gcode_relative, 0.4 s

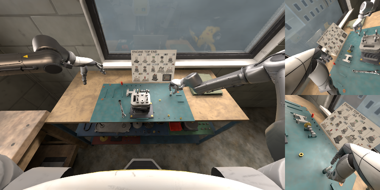R 677 -253 67, 0 0 -100, 87 49 1, 13, tips 15 29 134, 17 71 135, 7 47 80, -11 43 71. L 581 285 297, 0 0 -100, -81 58 0, 104, tips 8 13 132, 25 -115 134, 7 -115 134, -11 -116 130. Base. Head 0 50. Camera 133 0 670, 64 0 -77, 0 -100 0

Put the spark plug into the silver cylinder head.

T1 G91 G1 X-0.9 Y-0.5 Z-5.5 A0.0 B0.0 C0.0 S12.1
T1 M100 (thumb) -0.3 1.6 0.0
T1 M100 (index) -0.8 -1.0 0.0
T2 G91 G1 X-0.5 Y0.3 Z0.1
